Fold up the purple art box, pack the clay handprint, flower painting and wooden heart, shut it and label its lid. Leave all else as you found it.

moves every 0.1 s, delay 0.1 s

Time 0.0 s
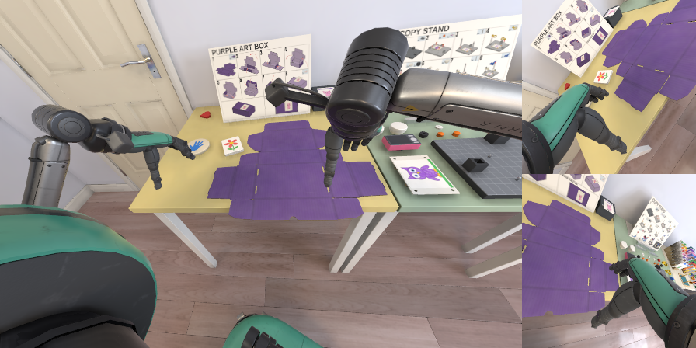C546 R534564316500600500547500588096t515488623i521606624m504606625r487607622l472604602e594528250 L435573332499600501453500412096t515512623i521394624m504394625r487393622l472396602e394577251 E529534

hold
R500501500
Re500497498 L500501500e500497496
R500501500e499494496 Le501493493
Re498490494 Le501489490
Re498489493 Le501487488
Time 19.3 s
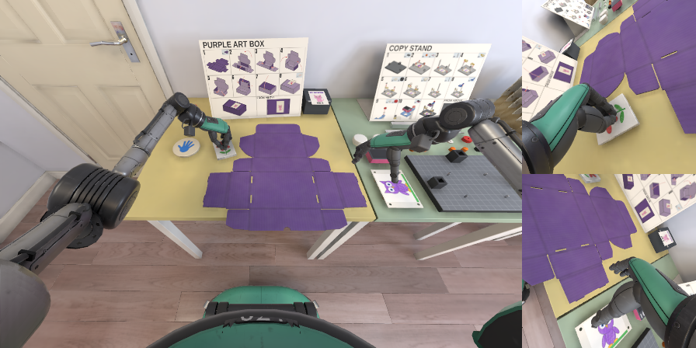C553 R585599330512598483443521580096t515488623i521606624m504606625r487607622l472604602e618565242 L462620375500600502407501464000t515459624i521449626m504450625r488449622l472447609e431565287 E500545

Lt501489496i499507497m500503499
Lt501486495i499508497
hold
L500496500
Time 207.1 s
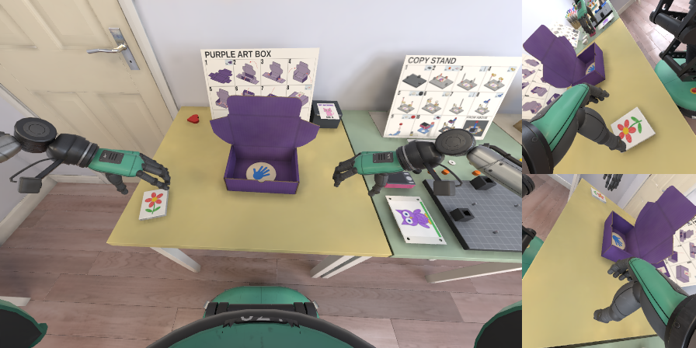C553 R569604317498600501407498536080t515499624i521594625m504594625r488595622l472596607e625554235 L417606314501600502402501480096t515510624i521397625m504396625r487396622l472397603e374537234 E500545

hold
hold
hold
hold
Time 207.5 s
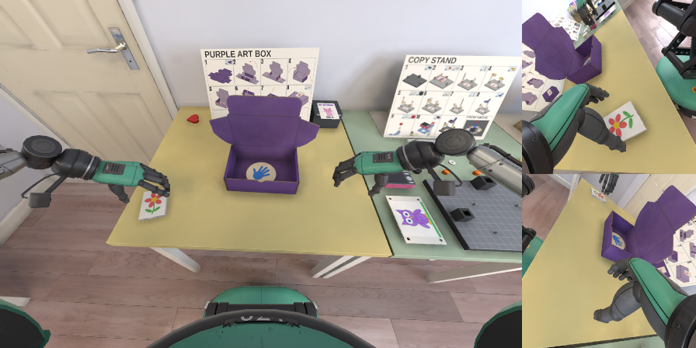C553 R569604317498600501407498536080t515499624i521594625m504594625r488595622l472596607e625553234 L415610313501600502403501477096t515510624i521397625m504396625r487396622l472397603e374537233 E500545

L498513500
L496526500
L497528500
L499522500
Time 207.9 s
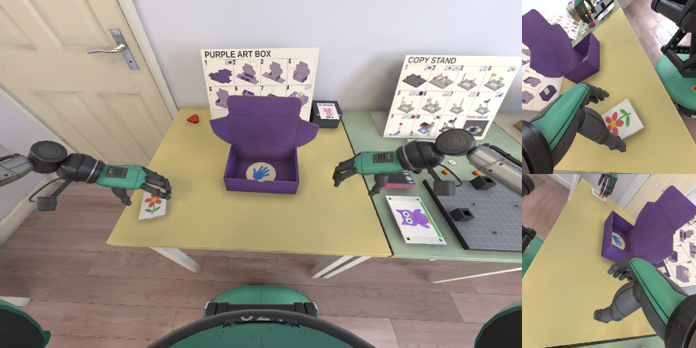C553 R569604317498600501407498536080t515499624i521594625m504594625r488595622l472596607e625554234 L414617313501600502403501477096t515510624i521397625m504396625r487396622l472397603e375542234 E500545

L500513499
hold
hold
hold
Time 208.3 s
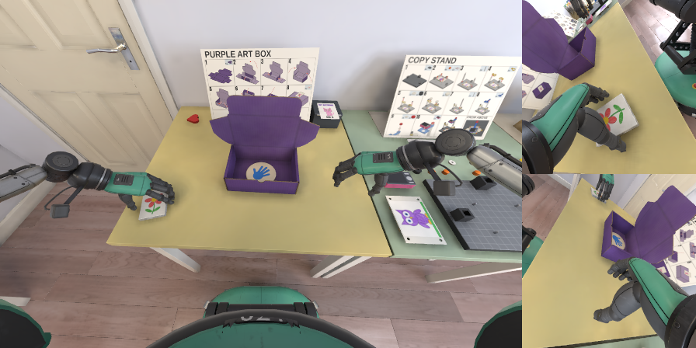C553 R569604317498600501407498536080t515499624i521594625m504594625r488595622l472596607e625553234 L414621313500600502403501477096t515510624i521397625m504396625r487396622l472397603e375544235 E500545

L500500500
L500502500
L500503500
L500504500
L500503500
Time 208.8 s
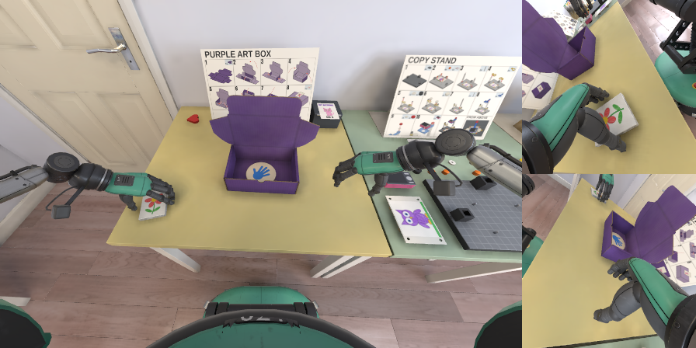C553 R569604317498600501407498536080t515499624i521594625m504594625r488595622l472596607e625553234 L414622313500600502403501477096t515510624i521397625m504396625r487396622l472397603e375544235 E500545

L500503500
L500503500
hold
hold
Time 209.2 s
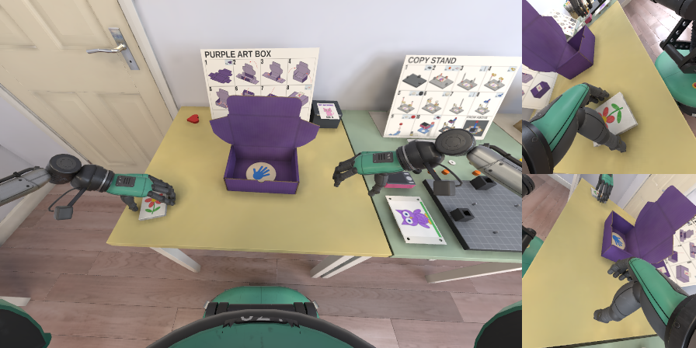C553 R569604317498600501407498536080t515499624i521594625m504594625r488595622l472596607e625554234 L414623314500600502403501477096t515510624i521397625m504396625r487396622l472397603e375545235 E500545

Lt500493501i500504500m500505500r500505500l500504502
hold
Lt500493501i500505500r500505500
L500500500t500493501i500505500m500506500r500505500
Li500505500r500505500
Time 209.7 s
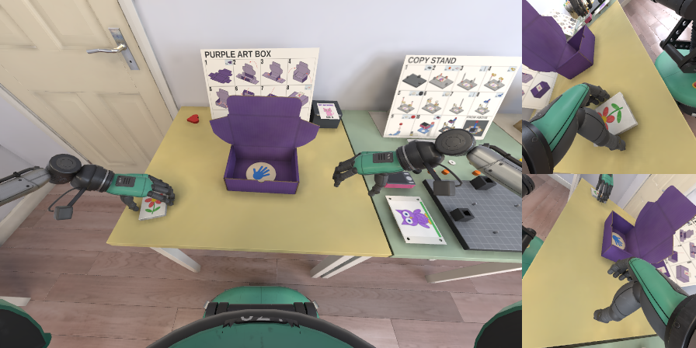C553 R569604317498600501407498536080t515499624i521594625m504594625r488595622l472596607e625554234 L414623314500600502403501477091t515507624i521402625m504400625r487401622l472401605e375545235 E500545

L500501500t501494500i500505500m500505500r500505500l500497499
Lt500494500i500505500m500505500r500505500
Lt500494500i500505500m500505500r500505500
Lt500492501i500505500m500505500r500505500l500499499
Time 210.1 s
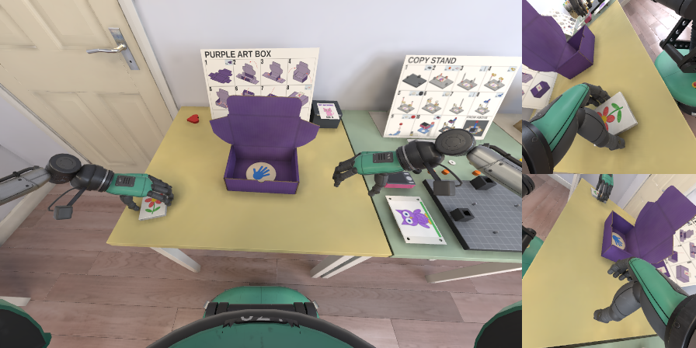C553 R569604317498600501407498536080t515499624i521594625m504594625r488595622l472596607e625554234 L414623314500600502403500477081t515504624i521409625m504406625r488407622l472399604e375545235 E500545

Lt500492501i500505500m500505500r500505500
L501500500i500505500m500505500r500505500
Li500505500m500505500r500505500
L501501500t501498500i500499500m500505500r500501500
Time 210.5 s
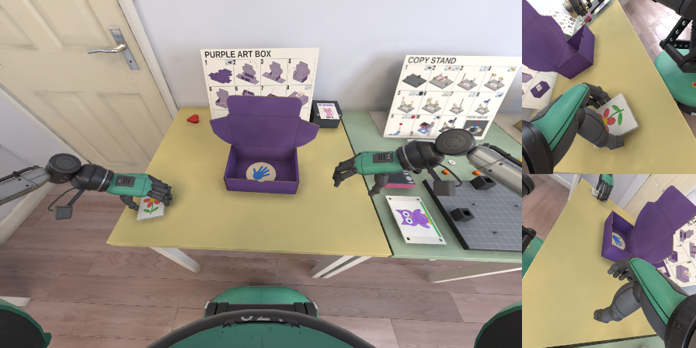C553 R569604317498600501407498536080t515499624i521594625m504594625r488595622l472596607e625554234 L414623313500600502403500477073t515502624i521414625m504413625r488413622l473401605e376545235 E500545

Li500499500m500501500r500499500
Lt500492501i500503500r500501500l500502501
Lt501485501i500507500m500501500
Lt501481501i500509500m500503500
Li500507500m500504500r500502500l500501501
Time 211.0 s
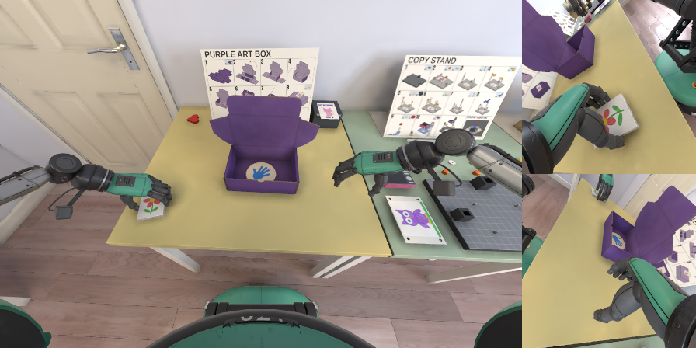C553 R569604317498600501407498536080t515499624i521594625m504594625r488595622l472596607e625554234 L414623314500600502403500477072t515501624i521414625m504413625r488413622l473405607e376545235 E500545

Li500508500
Lm500504500
Ll499499499
Ll500507502
L500500500
L500501500t500482501l500508502
hold
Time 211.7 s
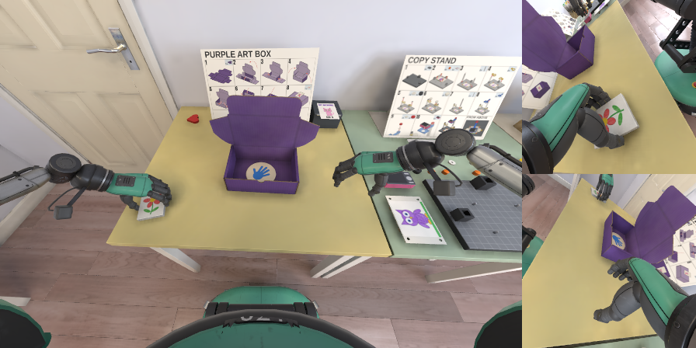C553 R569604317498600501407498536080t515499624i521594625m504594625r488595622l472596607e625554234 L414623314500600502403500477071t515500624i521414625m504414625r487413622l473411609e376545235 E500545

hold
L500492500l500502500
L500484500
L500480500
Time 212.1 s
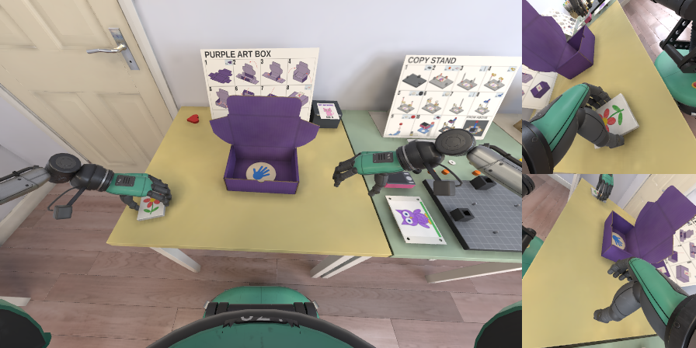C553 R569604317498600501407498536080t515499624i521594625m504594625r488595622l472596607e625553234 L414621313500600502403501477071t515500624i521414625m504413625r487413622l472415609e375543234 E500545

L500481499l500502500
L500487499
hold
hold
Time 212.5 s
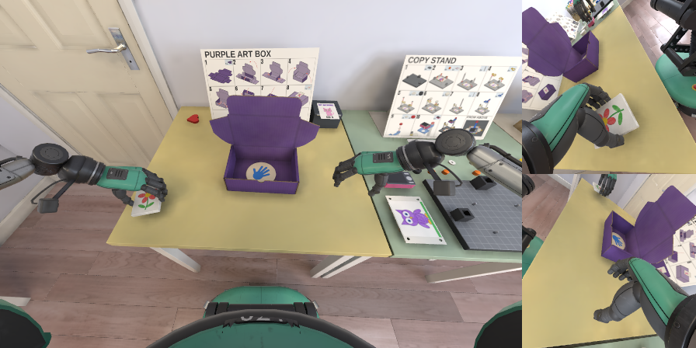C553 R569604317498600501407498536080t515499624i521594625m504594625r488595622l472596607e625554234 L414615313500600502403501477071t515500624i521414625m504413625r487413622l472417609e374539234 E500545

hold
L500477500500503499500
L503457502500506499500
L517461510500506500500
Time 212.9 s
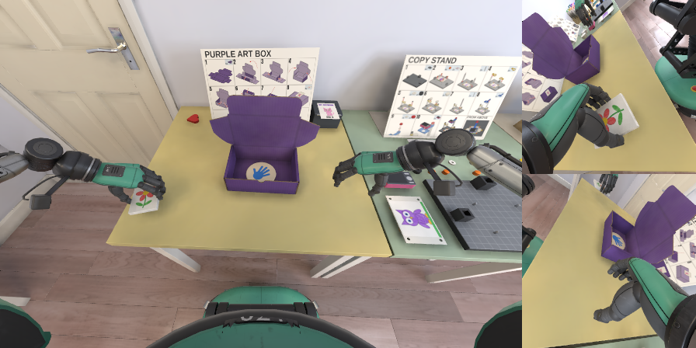C553 R569604317498600501407498536080t515499624i521594625m504594625r488595622l472596607e625553234 L415606314501600502402502481071t515500624i521414625m504413625r487413622l472417609e374536233 E500545

L534480519499505500500
L544492526500505500500
L547495529500505500500
L548496528500504500500
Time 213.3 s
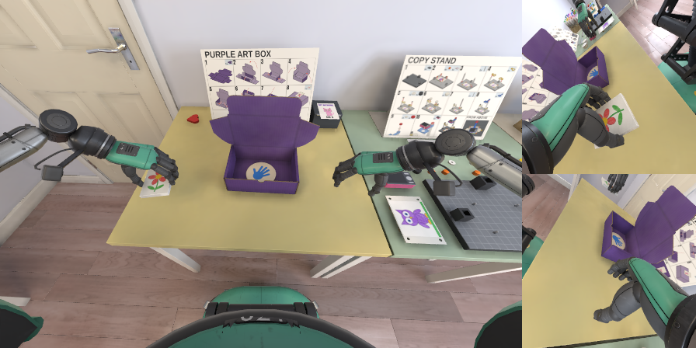C553 R569604317498600501407498536080t515499624i521594625m504594625r488595622l472596607e625553234 L431601323502600501401502488071t515500624i521414625m504413625r487413622l472417609e380552245 E500545

L549497528500504500500
L549497527501505500500t499483500m501505499
L549497527501505500500
L549497523501504500500
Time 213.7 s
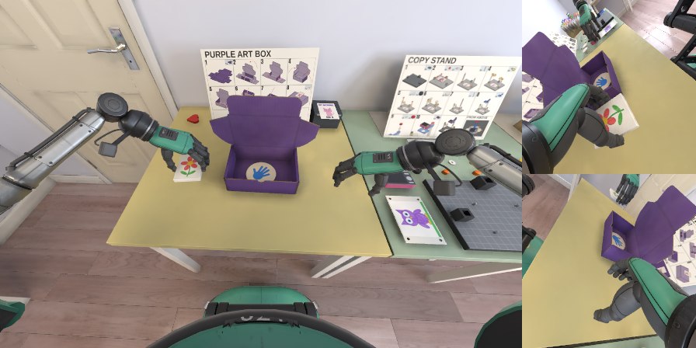C553 R569604317498600501407498536080t515499624i521594625m504594625r488595622l472596607e625553234 L451600335502600501400502495071t515500624i521414625m504413625r487413622l472417609e393562262 E500545

L551497519501503500500e530505532
L553498511501503500500
L555499505501502500500
L556499502501502500500
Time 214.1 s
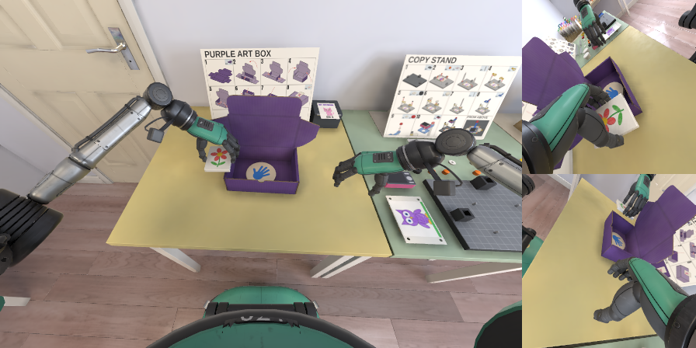C553 R569604317498600501407498536080t515499624i521594625m504594625r488595622l472596607e625553234 L474599341502600501400502499071t514500624i521414625m504413625r487413622l472417609e406565274 E500545

L555500503500502500500
L553505503
L549513503501501500500
L534523502
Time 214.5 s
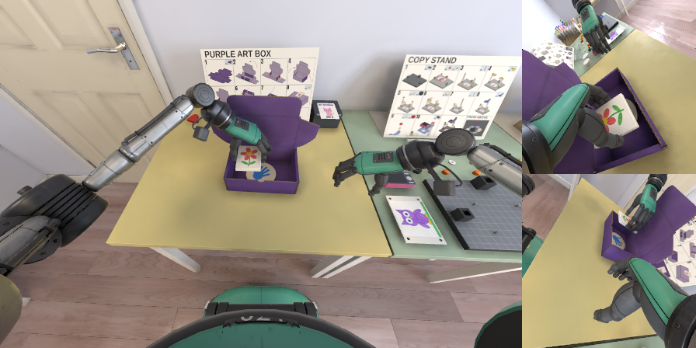C553 R569604317498600501407498536080t515499624i521594625m504594625r488595622l472596607e625553234 L496602342501600501400501501071t514500624i521414625m504413625r487413622l472417609e421567282 E500545

L518532502
L506538502500500499500
L501536501
L500523500
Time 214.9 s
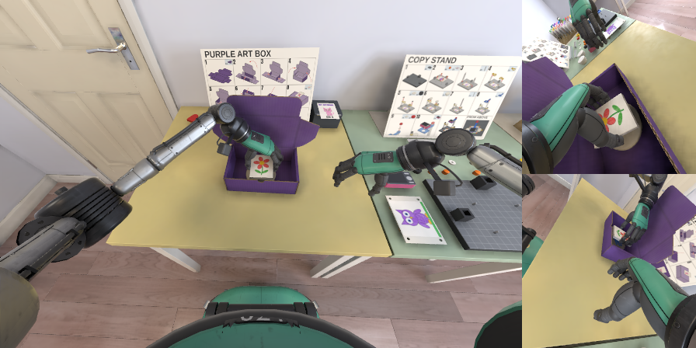C553 R569604317498600501407498536080t515499624i521594625m504594625r488595622l472596607e625553234 L501617343501600501400501502071t514500624i521414625m504413625r487413622l472417609e426571281 E500545

hold
hold
hold
L500501500
L500503500
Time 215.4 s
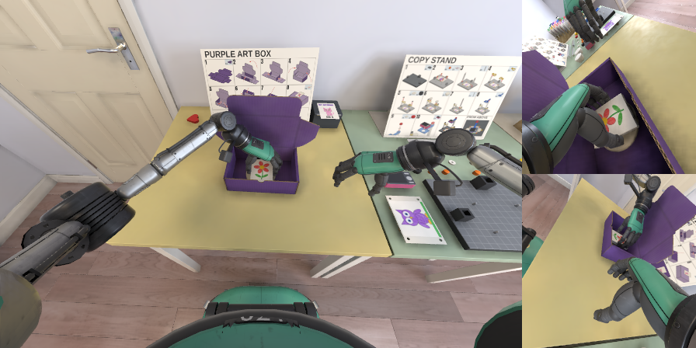C553 R569604317498600501407498536080t515499624i521594625m504594625r488595622l472596607e625553234 L501619343502600501400502502071t514500624i521414625m504413625r487413622l472417609e427572280 E500545

L500505500
L500506500
L500506500
L500499500
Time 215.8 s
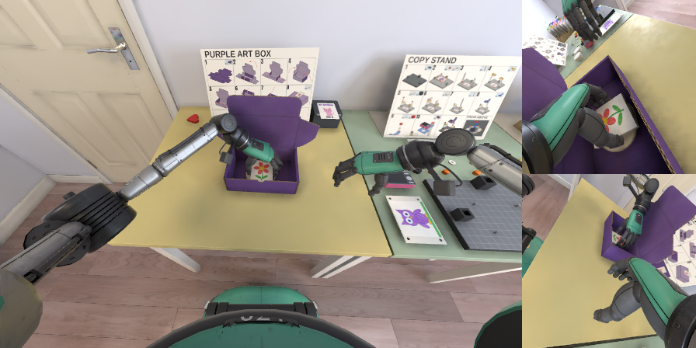C553 R569604317498600501407498536080t515499624i521594625m504594625r488595622l472596607e625553235 L501621344501600501400501502071t514500624i521414626m504413625r487413622l472417609e427572281 E500545

hold
hold
hold
hold
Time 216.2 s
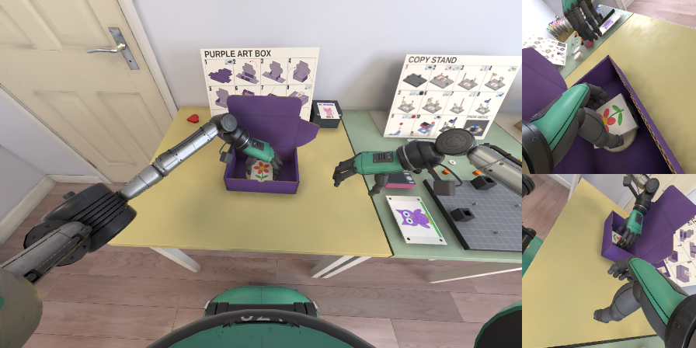C553 R569604317498600501407498536080t515499624i521594625m504594625r488595622l472596607e625553234 L501620343501600501400501502071t514500624i521414626m504413625r487413622l472417609e427572280 E500545

L500500499
Lt501488501i500506500m500503500
L500499500t500497500i500502500m500501500r500501500
Lt500501500i500499500m500499500r500499500l500499500
Lt500501500i500498500m500498500r500498500l500498500
Lt500501500i500498500m500498500r500497500l500497500
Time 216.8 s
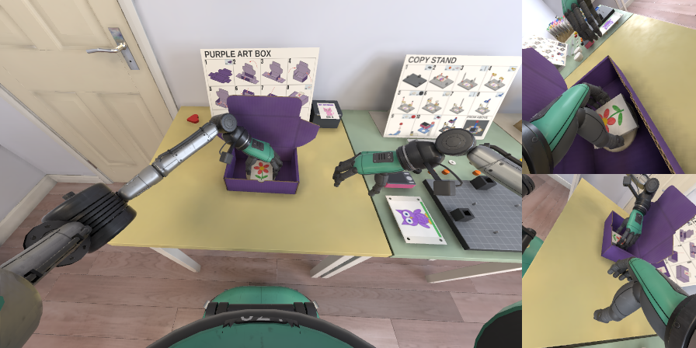C553 R569604317498600501407498536080t515499624i521594625m504594625r488595622l472596607e625553234 L501620343501600501400501502074t514502624i521413625m504413625r487412622l472417609e427572280 E500545

Lt500502500i500497500m500497500r500497500l500497500
Lt500505500i500492500m500492500r500492500l500492499
Lt500507500i500491500m500489500r500490500l500487496
Lt501504500i500491500r500491500l500487496
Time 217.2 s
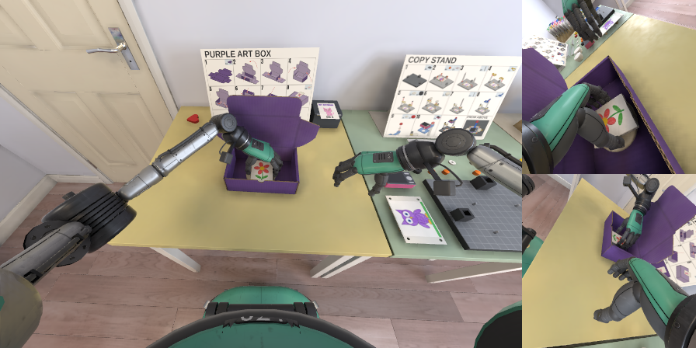C553 R569604317498600501407498536080t515499624i521594625m504594625r488595622l472596607e625553234 L501620343502600501400502502084t514506624i521407626m504407625r487406622l472410609e427572280 E500545

Lt501500501m500495500
L499494499i500497500r500498500
L499476499
L497458498
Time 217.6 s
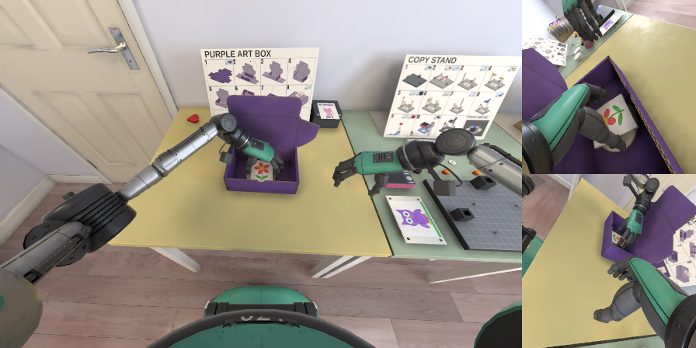C553 R569604317498600501407498536080t515499624i521594625m504594625r488595622l472596607e625553234 L501618343502600501400502502093t515507624i521400626m504400625r487400622l472401605e426571281 E500545

L489455497500499501500
L478464497500498500500
L464479497499498499500
L452490497499497499500
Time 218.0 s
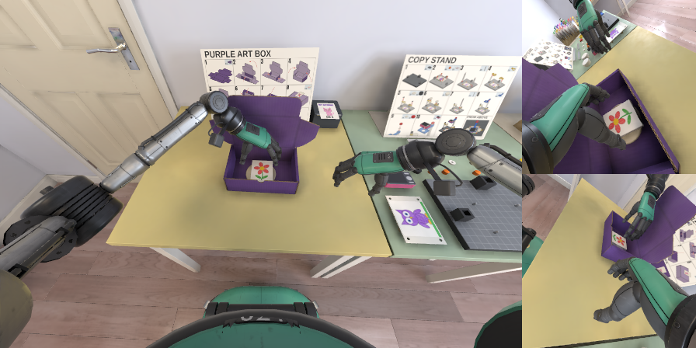C553 R569604317498600501407498536080t515499624i521594625m504594625r488595622l472596607e625553234 L495602342502600502400502500092t515507625i521399626m504400625r487399622l472401605e418567280 E500545

L446495497499496499500
L446495497499496499500
L447496496499496499500e467492479
L447496495499495499500
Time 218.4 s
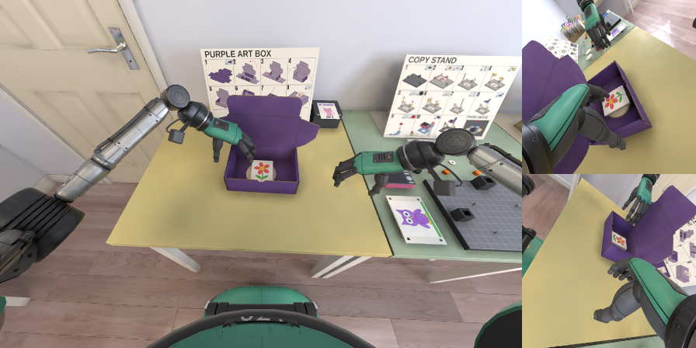C553 R569604317498600501407498536080t515499624i521594625m504594625r488595622l472596607e625553234 L475599341503600501400503495092t515507625i521399626m504400625r487399622l472401605e407567273 E500545

L446496495499493499500
L447498494499492499500
L449502488500490499500
L451505483500489499500
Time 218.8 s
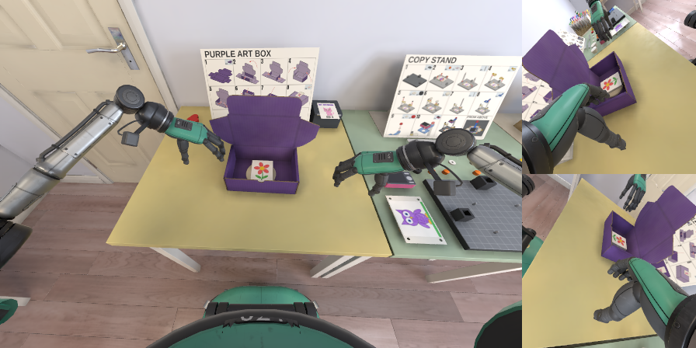C553 R569604317498600501407498536080t515499624i521594625m504594625r488595622l472596607e625553234 L450598338505600501401505484092t515507625i521399626m504400625r487399622l472401605e391562259 E500545

L451507478500488499500
L456508479500488499500
L474505487499492499500
hold
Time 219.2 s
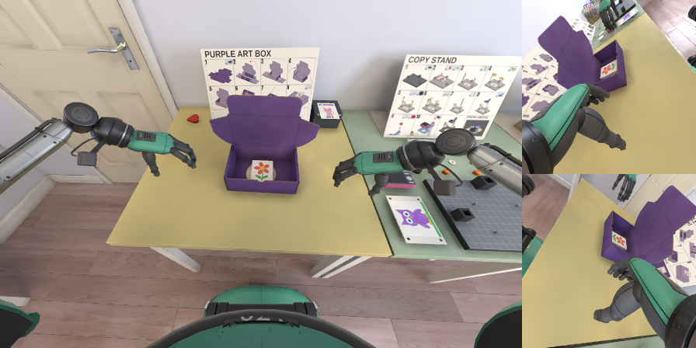C553 R569604317498600501407498536080t515499624i521594625m504594625r488595622l472596607e625553234 L432601330506600503406507468092t515507625i521400626m504400625r487399622l472401605e381555244 E500545

L500500500
hold
hold
hold
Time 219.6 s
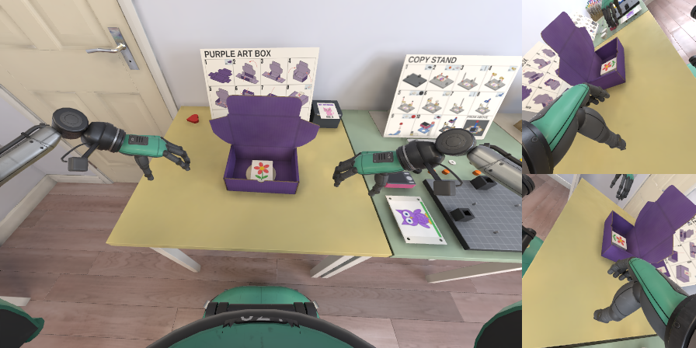C553 R569604317498600501407498536080t515499624i521594625m504594625r488595622l472596607e625553234 L431601329507600502406507467092t515507625i521400626m504400625r487399622l472401605e380555244 E500545

R500499500 L500499500
R500499500e502501500 Le497499501
R500499500e503502501 L500499500e496501501
Re504503501 Le496505500
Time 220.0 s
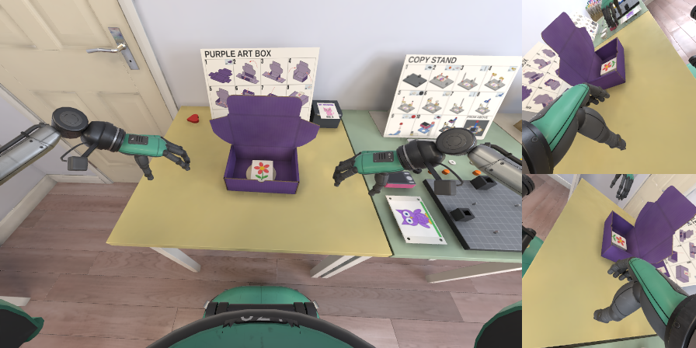C553 R569603317498600501407498537080t515499624i521594625m504594625r488595622l472596607e626553234 L431599329507600502406507467092t515507625i521400626m504400625r487399622l472401605e380554244 E500545

Re504502501 Le496507501
Re505502502 Le496509501
R500498500e506502502 L500498500e495509501
R501498500e506501502 L499498500e495510502
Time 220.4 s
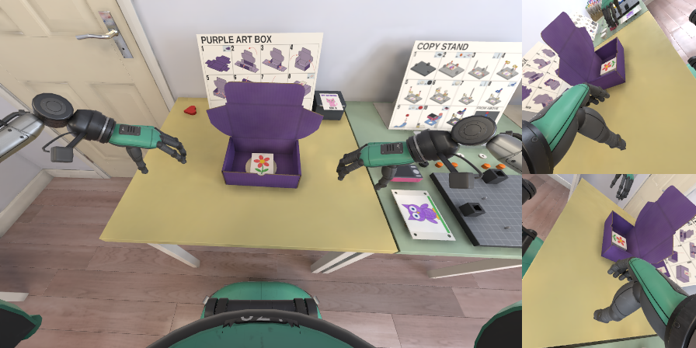C555 R569595314498600501407498536080t515499624i521594625m504594625r488595622l472596607e628546232 L431592326507600502406507467092t515507625i521400626m504400625r487399622l472401605e378550241 E500545

Re505502501 Le495510502
Re503509501 Le495510502
Re501521501 Le496510502
Re499529502 L500500499e496511502
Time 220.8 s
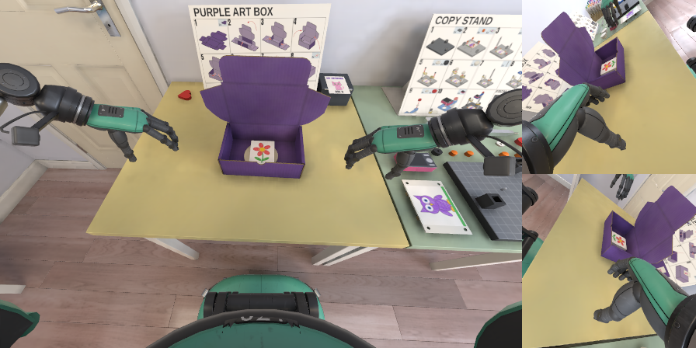C557 R569584309498600501407498536080t515499624i521594625m504594625r488595622l472596607e629540228 L431581321507600502406507467092t515507625i521400626m504400625r487399622l472401605e376543237 E500545

R500500500e499528502 L500500500e496509502
Re499525503 Le497508502
Re499520503 Le498507502
Re500515503 L499500500e498506501
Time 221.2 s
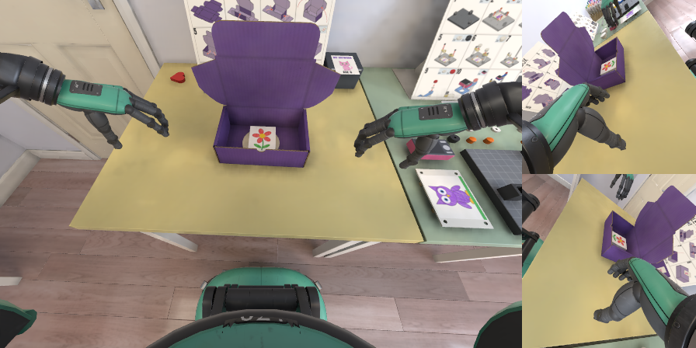C560 R569575305498600501407498536080t515499624i521594625m504594625r488595622l472596607e629541225 L431571317507600502406507467092t515507625i521400626m504400625r487399622l472401605e375537234 E500545

R500501499 Le499505502
L500501500
hold
hold
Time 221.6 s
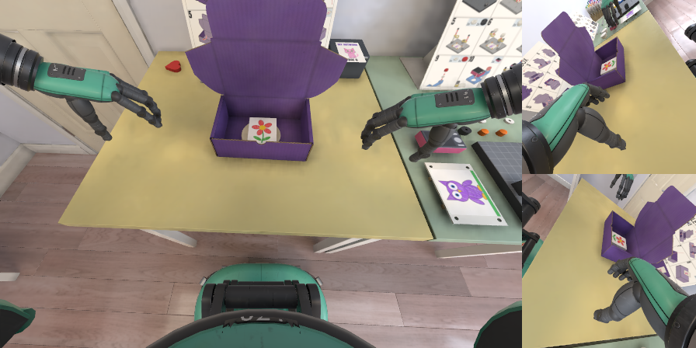C561 R568571303498600501407498536080t515499624i521594625m504594625r488595622l472596607e629540223 L431567315507600502406507467092t515507625i521400626m504400625r487399622l472401605e375534233 E500545

hold
hold
hold
L499502509502493499500
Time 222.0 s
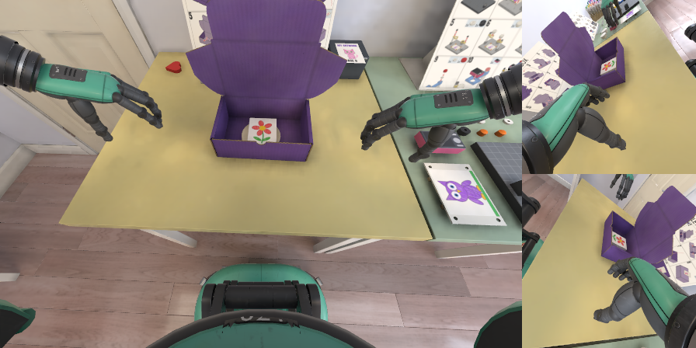C561 R569571303498600501407498536080t515499624i521594625m504594625r488595622l472596607e629540224 L431568315507600502406507467092t515507625i521400626m504400625r487399622l472401605e375534233 E500545

L498503517504485498500
L498504522504482497500
L499504522504482497500
L499504523505481497500
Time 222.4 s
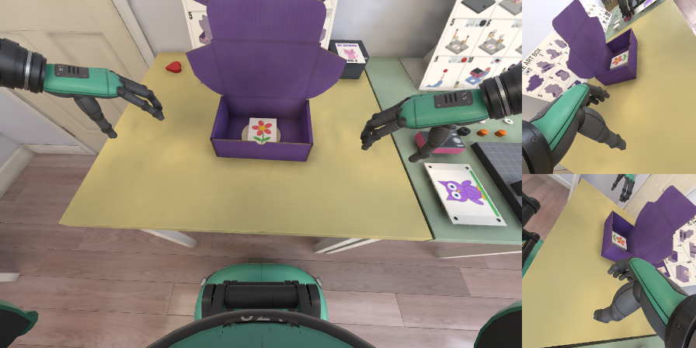C561 R569571303498600501407498536080t515499624i521594625m504594625r488595622l472596607e629540224 L430569323509599508415512449092t515507625i521400626m504400625r487399622l472401605e374533232 E500545

L499504522505481498500
L499504522505481498500
L499504522505481497500
L499504523505482497500
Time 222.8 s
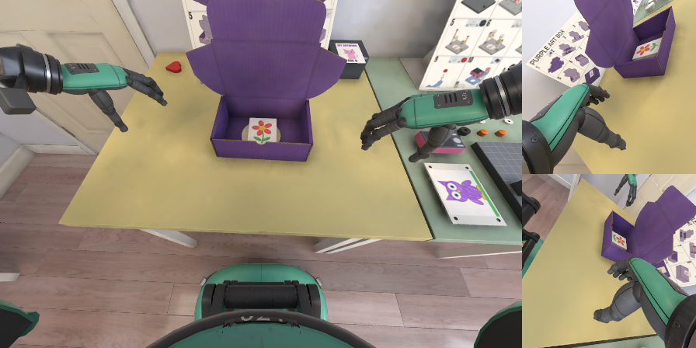C561 R569571303498600501407498536080t515499624i521594625m504594625r488595622l472596607e629540224 L430571333509598518432519429092t515507625i521400626m504400625r487399622l472401605e375535232 E500545

L499503522505482497500
L500503522505481498500
L500503522505481498500
L500504523505482497500
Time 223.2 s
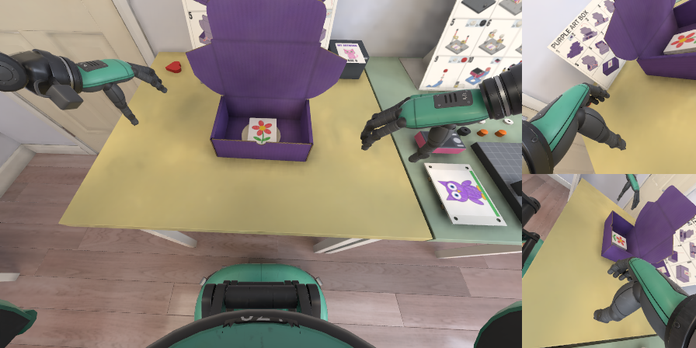C561 R569571303498600501407498536080t515499624i521594625m504594625r488595622l472596607e629540224 L429572342507596527454527415092t515507625i521400626m504400625r487399622l472401605e376541236 E500545

L499504523505482497500
L499504522504481498500
L499503522504481498500
L499503523505481498500
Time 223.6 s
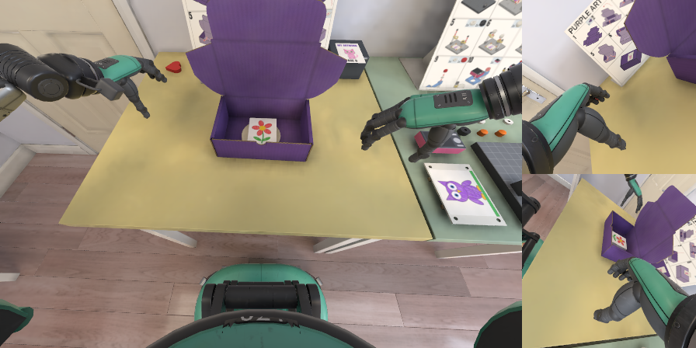C561 R569571303498600501407498536080t515499624i521594625m504594625r488595622l472596607e629540224 L429573352503594534479534408092t515507625i521400626m504400625r487399622l472401605e381552242 E500545

L499504523505481498500
L500504523505481498500
L500503521505483498500
L500502513503489499500
